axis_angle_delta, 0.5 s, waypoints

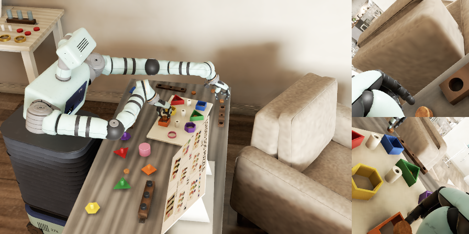R 524 188 60, -1 0 -100, 95 30 -1, 11, tips 13 24 104, 13 56 105, 5 38 53. L 748 483 26, 0 0 -100, -94 -35 0, 21, tips 13 -16 104, 13 -62 105, 6 -37 62. Base. Camera 1057 -1238 1260, -25 74 -62, 95 32 1

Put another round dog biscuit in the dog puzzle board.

right position: 0.0 0.1 -0.6; gripper: 0.0; thumb: 0.1 0.9 -0.2; index: 0.1 -0.9 -0.2; middle: 0.0 0.0 0.0
left position: 0.0 0.0 -1.3; rotation: 0.97 -0.17 0.20 0.1; gripper: 2.0; thumb: 0.0 -0.1 0.1; index: 0.0 0.1 0.1; middle: -0.1 0.0 0.0
base: 0.0 0.0 0.0
